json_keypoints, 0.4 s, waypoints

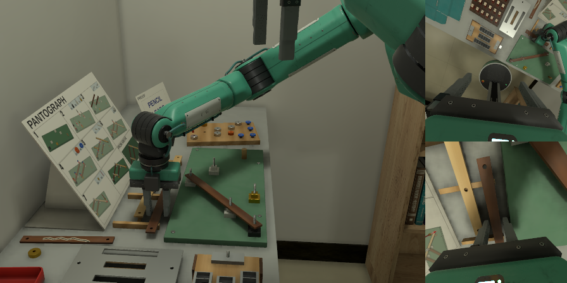R 666 -183 803, 0 -1 -100, -96 29 0, 31. L 493 74 1237, 0 0 -100, 0 -100 0, 110. Base. Camera 723 698 1361, -20 -90 -40, -98 21 0
{"right": {"points": [666.0, -181.4, 923.1, 690.2, -189.9, 803.1, 641.5, -175.1, 803.1]}, "left": {"points": [493.4, 73.8, 1357.0, 493.1, 9.0, 1236.9, 493.1, 139.0, 1237.1]}, "base": [0.0, 0.0, 0.000]}

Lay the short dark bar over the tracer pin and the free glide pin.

{"right": {"points": [666.0, -181.4, 923.1, 675.4, -185.4, 803.2, 656.3, -179.6, 803.1]}, "left": {"points": [493.3, 73.4, 1357.0, 493.1, 8.6, 1236.9, 493.1, 138.6, 1237.1]}, "base": [-0.3, -0.2, 0.000]}
